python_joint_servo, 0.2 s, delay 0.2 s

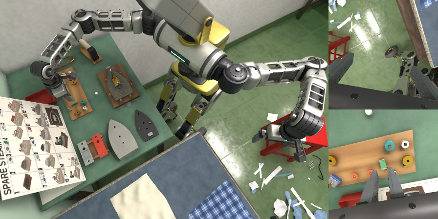R joints 94 48 -93 74 -87 90 -140, 531 -322 84, -1 0 -100, 25 97 0, 19. L joints 90 145 -72 133 -78 104 -155, 90 479 147, 0 0 -100, 57 -82 0, 110. Torso joints 376. Base. Camera 514 327 863, -30 -31 -90, -70 71 -1
right.servo_j([1.634, 0.835, -1.631, 1.285, -1.519, 1.576, -2.438])
right.gripper.move(0.019)
left.servo_j([1.579, 2.522, -1.257, 2.318, -1.354, 1.808, -2.710])
left.gripper.move(0.110)
torso.move(0.376)
base.move(0.000, 0.000, 0.000)

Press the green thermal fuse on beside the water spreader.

right.servo_j([1.611, 0.834, -1.637, 1.285, -1.536, 1.551, -2.437])
right.gripper.move(0.026)
left.servo_j([1.578, 2.521, -1.257, 2.319, -1.354, 1.808, -2.709])
